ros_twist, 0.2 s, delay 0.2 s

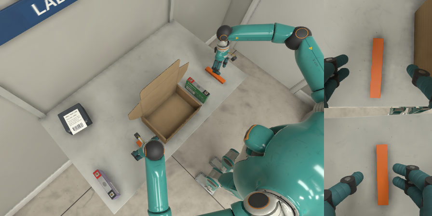R 502 -263 79, -29 -1 -96, -2 100 -1, 45, tips 0 -32 146, 12 31 147, -12 31 147. L 479 350 83, 31 -1 -95, -4 -100 0, 91, tips 0 54 146, 12 -54 147, -12 -54 147. Base. Camera 319 426 996, 25 -28 -93, -70 -71 3

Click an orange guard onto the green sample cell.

right_twist: {linear: {x: 0.000, y: 0.017, z: -0.080}, angular: {x: 0.00, y: -0.37, z: -0.03}}
right_gripper: {position: 0.026}
right_thumb: {thumb_x: 0.000, thumb_y: 0.010, thumb_z: -0.002}
right_index: {index_x: 0.000, index_y: -0.013, index_z: -0.002}
right_middle: {middle_x: 0.000, middle_y: -0.013, middle_z: -0.002}
left_twist: {linear: {x: 0.000, y: 0.000, z: 0.000}, angular: {x: 0.00, y: 0.00, z: 0.00}}
left_gripper: {position: 0.064}
left_thumb: {thumb_x: 0.000, thumb_y: 0.006, thumb_z: 0.000}
left_index: {index_x: 0.000, index_y: 0.022, index_z: 0.000}
left_middle: {middle_x: 0.000, middle_y: 0.022, middle_z: 0.000}
cmd_vel: {linear: {x: 0.000, y: 0.000}, angular: {z: 0.00}}
